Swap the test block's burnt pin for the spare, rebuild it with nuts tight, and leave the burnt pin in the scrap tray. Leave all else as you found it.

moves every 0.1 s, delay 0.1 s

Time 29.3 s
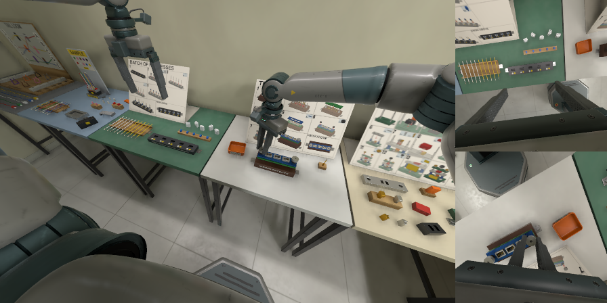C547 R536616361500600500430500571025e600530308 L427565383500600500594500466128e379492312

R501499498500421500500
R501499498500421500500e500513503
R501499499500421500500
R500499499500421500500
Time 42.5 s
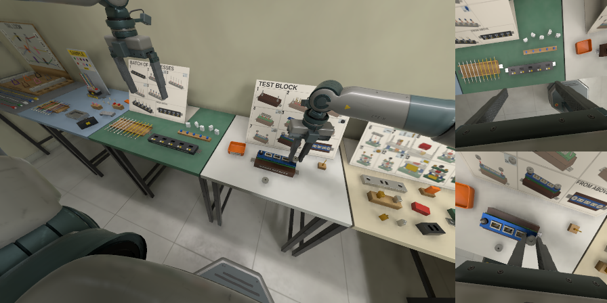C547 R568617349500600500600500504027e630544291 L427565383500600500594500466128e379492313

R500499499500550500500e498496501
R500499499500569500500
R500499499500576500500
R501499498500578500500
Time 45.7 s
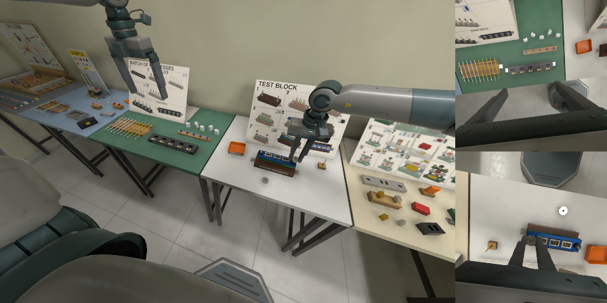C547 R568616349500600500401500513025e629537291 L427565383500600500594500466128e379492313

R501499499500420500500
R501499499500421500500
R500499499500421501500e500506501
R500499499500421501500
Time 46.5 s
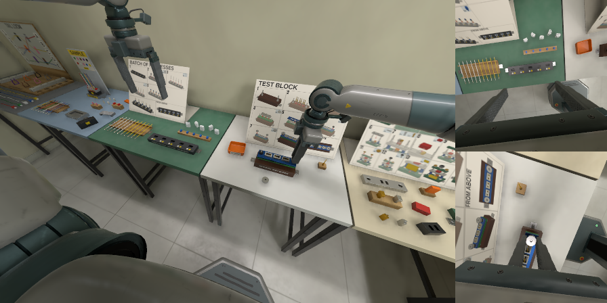C547 R568616349500600500498500400025e629541291 L427565383500600500594500466128e379492313

R501499499499421500500e500506501
R501499499500421500500
R501499499500421500500
R501499499500420500500e499502501
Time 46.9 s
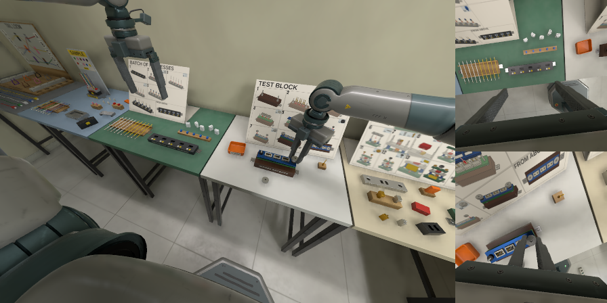C547 R568616349500600500572500431025e630543291 L427565383500600500594500466128e379492313

R500499499500420500500
R500499499500424500500
R500499499500444500500
R500499499500467500500
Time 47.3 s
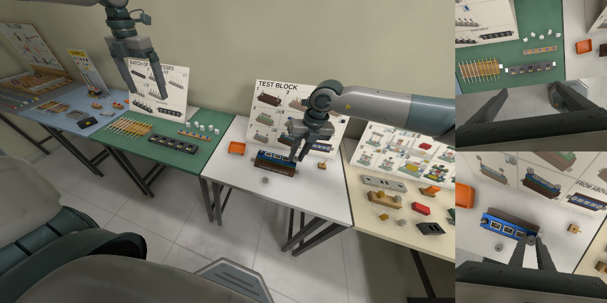C547 R568616349500600500600500506025e630543291 L427565383500600500594500466128e379492313

hold
hold
hold
R500499499500499500500
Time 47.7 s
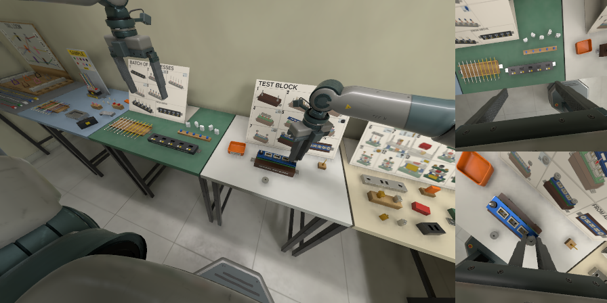C547 R568616349500600500597500525025e630543291 L427565383500600500594500466128e379492313

hold
hold
R501499499500523500512
R501499499500546500500
R501499499500567500500
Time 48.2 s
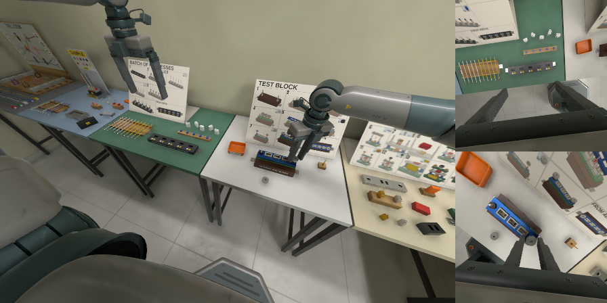C547 R568616350500600500600500509037e630543291 L427565383500600500594500466128e379492313

R501499498500575500500e497495502
R500499498500578500500
R500499498500579500500
R500499499500579500500
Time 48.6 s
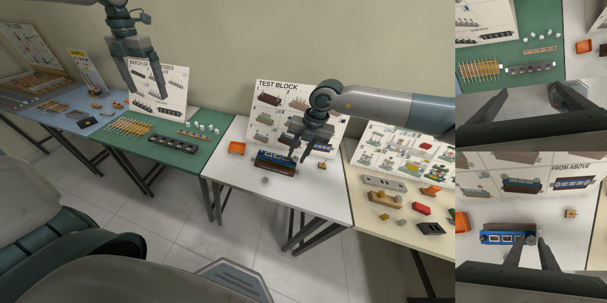C547 R568616349500600500576500435037e629541291 L427564383500600500594500466128e379492313

R501499499500579500500
R501499499500579500500e498494501
R501499499500580500500
R500499499500580500500
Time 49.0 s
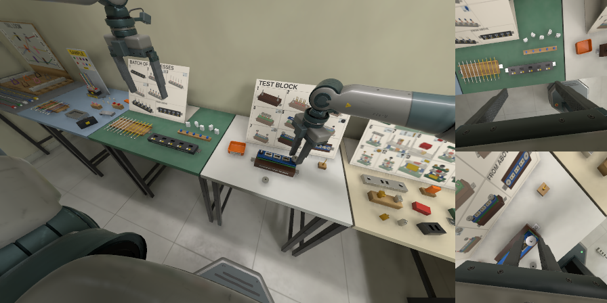C547 R568616349500600500503500400037e629540291 L427564383500600500594500466128e379492313

R500500499500580500500
R500499499501579500500
R501499499501579500500
R501499498501579500500e499493500
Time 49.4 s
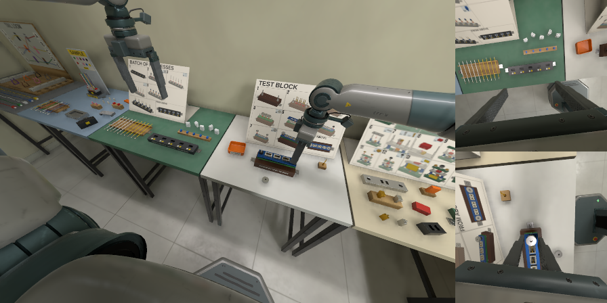C547 R568616349500600500428500431037e629539291 L427565383500600500594500466128e379492313

R501499498500579500500
R501499499500579500500
R500499499500579500500
R500500499500580500500
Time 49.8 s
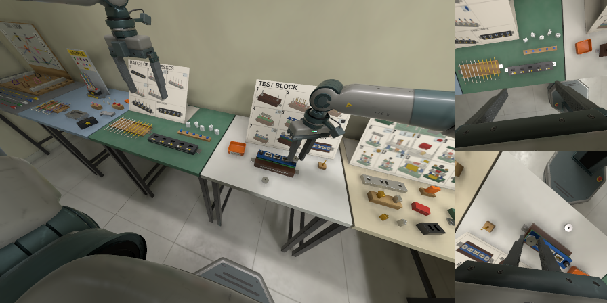C547 R568616349500600500400500507037e629537291 L427565383500600500594500466128e379492313

R500499499500580500500e496492502
R500499498500580500500
R500498499500579499500
R501499499500579499500
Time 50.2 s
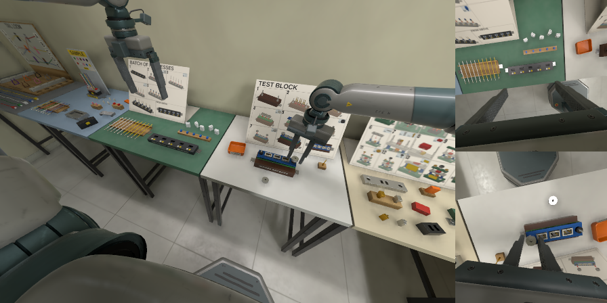C547 R568616349500600500439500579037e628534291 L427565383500600500594500466128e379492313

R500499499500571500476
R501499499500533500500
R500499499500488500500e499501501
R501499499500450500500
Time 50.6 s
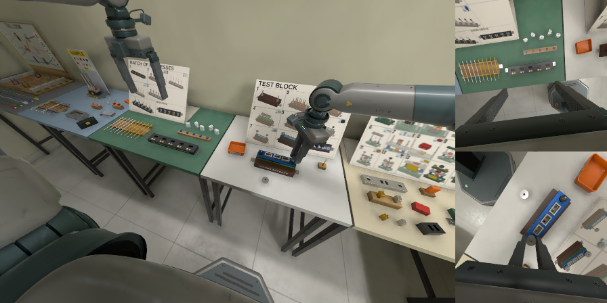C547 R568616349500600500482500598025e628533291 L427565383500600500594500466128e379492313

R501499499500431500500
R501499499500424500500
R500499499500422500500e501508501
R500499499500421500500
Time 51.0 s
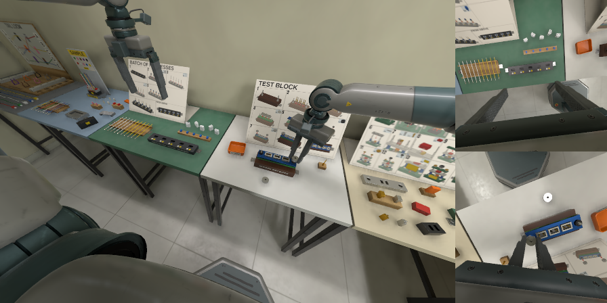C547 R568616349500600500420500560025e628535291 L427565383500600500594500466128e379492313

R500499499500421501500
R500499499500421501500
R500499499500421501500
R500499499500420501500e500507501
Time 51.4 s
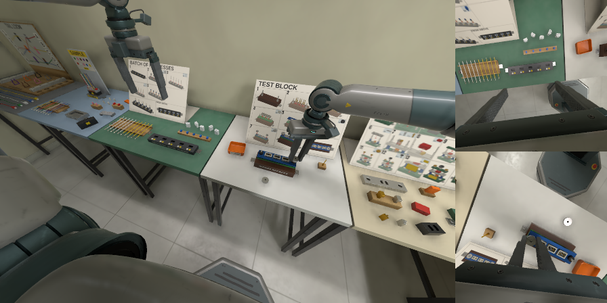C547 R568616349500600500402500482025e629538291 L427565383500600500594500466128e379492313

R500499499500420501500
R500499499500420501500
R500499499500421501500
R500499499499421500500
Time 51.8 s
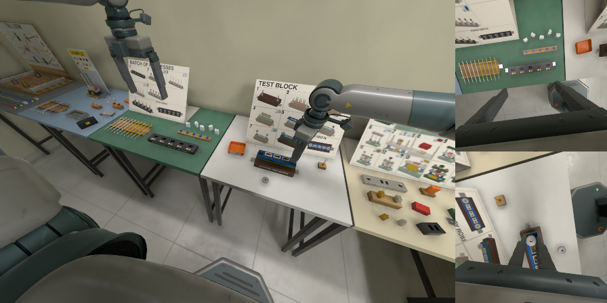C547 R568616349500600500448500414025e629539291 L427565383500600500594500466128e379492313

R500499499499421500500e500506501
R500499499499421500500
R500499499499420500500
R500499499499420500500
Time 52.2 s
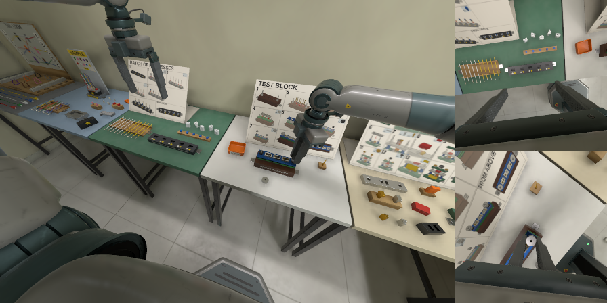C547 R568616349500600500528500404025e629541291 L427565383500600500594500466128e379492313

R500499499499420500500e499503501
R500499499499421500500
R500499499499421500500
R500499499500421500500
